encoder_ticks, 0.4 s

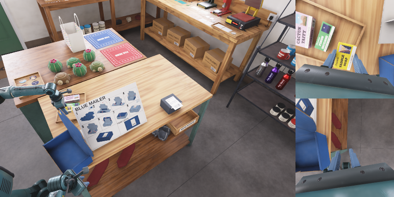R joints 137 76 -118 133 94 -76 55, 389 -267 112, 41 12 -91, 5 -99 -11, 28. L joints 109 41 -106 80 102 -81 11, 567 242 80, 15 -6 -99, -43 -90 -1, 50. Torso joints 249. Base. Camera 339 -695 1054, 52 46 -72, 69 -72 4
3604,2912,705,3565,3112,1178,2679,28,3291,2518,848,2959,3211,1127,2179,50,249,0,0,2048

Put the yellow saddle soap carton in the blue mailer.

3605,2911,706,3564,3115,1176,2678,28,3415,2667,834,3290,3183,1099,2544,47,248,0,0,2048
